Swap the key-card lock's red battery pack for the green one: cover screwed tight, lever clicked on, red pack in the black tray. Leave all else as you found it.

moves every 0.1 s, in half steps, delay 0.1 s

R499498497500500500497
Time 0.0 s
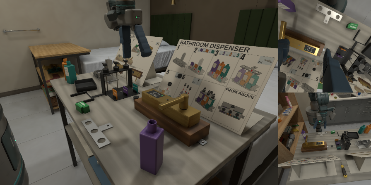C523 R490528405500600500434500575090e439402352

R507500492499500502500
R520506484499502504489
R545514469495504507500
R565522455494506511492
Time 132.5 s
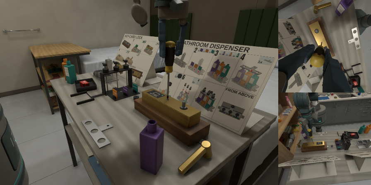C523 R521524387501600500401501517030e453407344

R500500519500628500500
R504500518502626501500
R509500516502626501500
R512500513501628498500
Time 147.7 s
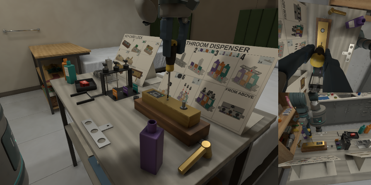C523 R523523383500600500415500448030e454407343

R504496499500446500500
R500498500500478500500
R498504499
R498510499501498498500
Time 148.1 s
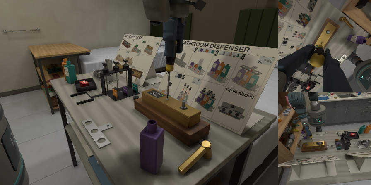C523 R525523383500600500437500422030e455407343

R498514499
hold
R498506499
hold
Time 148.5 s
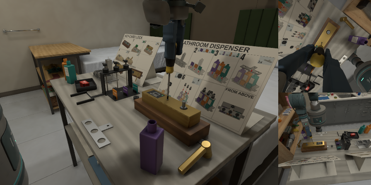C523 R525524383500600501438501422030e455408343

hold
hold
R487506502500550500500
R480506503498598499500
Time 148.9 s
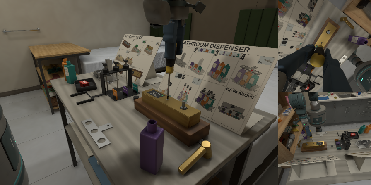C523 R525524383500600501437500422030e456408343

R476506508498626499500
R479506512500628500500
R484506516500628500500
R490506518502628501500
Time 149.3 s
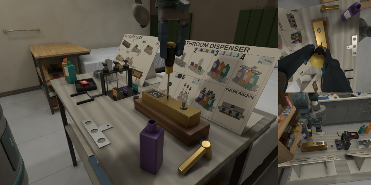C523 R521525386501600500400501495030e453407344

R495506520502628501500
R500506519502628501500
R504506518502628501500
R507506517503628499500
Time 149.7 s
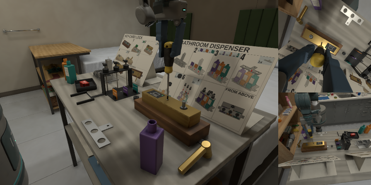C523 R521525390500600499432501574030e453408346

R512506515501628498500
R515506512501628498500
R519506507501628498500
R519506500501628496500
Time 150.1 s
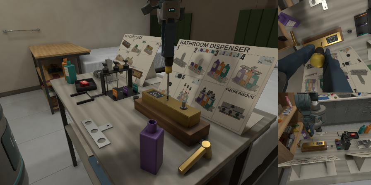C523 R524525393499600499513501599030e456411348

R518506496501630496500
R520506492501630498500
R517506487499628497500
R514506484499628497500
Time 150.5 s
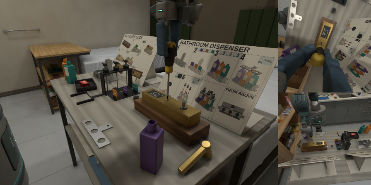C523 R528525392499600500585501553030e458413348

R509506480497628497500
R505506479497628497500
R502506477498628499500
R497504480498620499500
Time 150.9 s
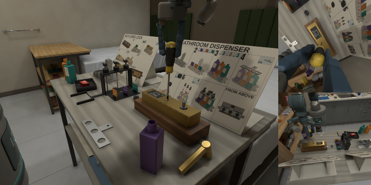C523 R530525389500600501595501470030e459413346

R495496485498580499500
R495488496496530499500
R497486503497478501500
R497486509497442501500
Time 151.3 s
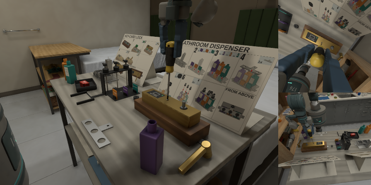C523 R530524387500600500573500432030e458411345

R497494516500408500500
R493496521502386501500
R489498519502374501500
R484496516502372501500
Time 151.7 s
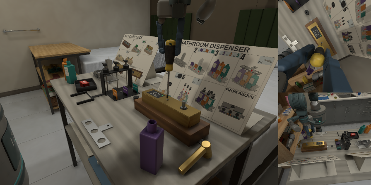C523 R529523390500600500600500491030e458412347

R480496510502372501500
R478496507502372501500
R478496503502372501500
R477496498500372500500
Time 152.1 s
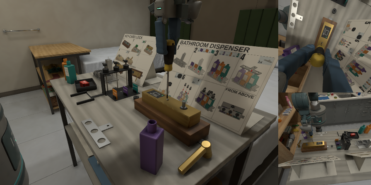C523 R526523393500600500570500572030e457411347

R477498494499372502500
R478498490499372502500
R482498485499372502500
R485496482502372501500
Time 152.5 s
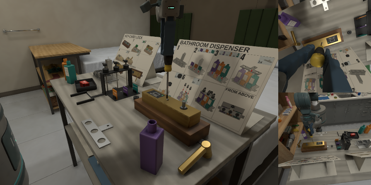C523 R522523391500600500489500599030e454409347

R490496480502370501500
R495496479500370500500
R499496478500372500500
R503498480499372502500
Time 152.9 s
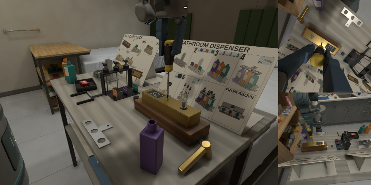C523 R520523388500600500415500553030e453407345

R507498479499372502500
R510498482500370500500
R513496488501370498500
R513496492500378500500
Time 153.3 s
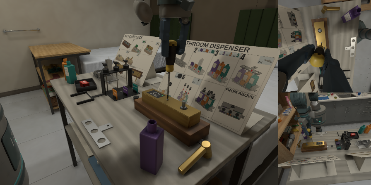C523 R522523384500600500405500468030e454407343

R510498497500410500500
R506498500500446500500
R500500500501476498500
R498502499
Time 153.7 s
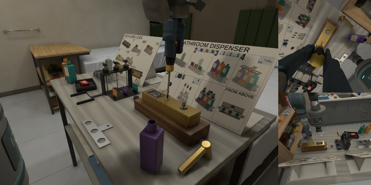C523 R525523383500600500436500423030e455408343

R496508499
R498512499500500500500
R498510499
hold
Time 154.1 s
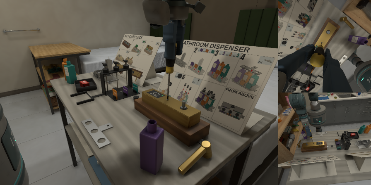C523 R525525383500600500438500422030e455408343

hold
R489506500500540500500
R482508502500582500500
R479508505498606499500
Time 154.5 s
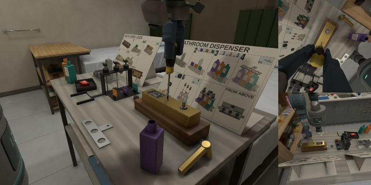C523 R524525383500600501426501433030e455408343

R481508510500608500500
R485508512499608502500
R487508512500610500500
R490508516502610501500
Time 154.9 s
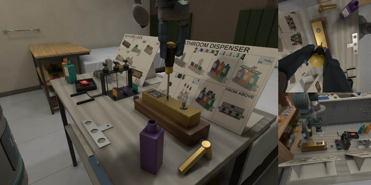C523 R521525386501600500400501500030e454407344

R492508516500608500500
R498508516502608501500
R501508515502608501500
R504506514502610501500
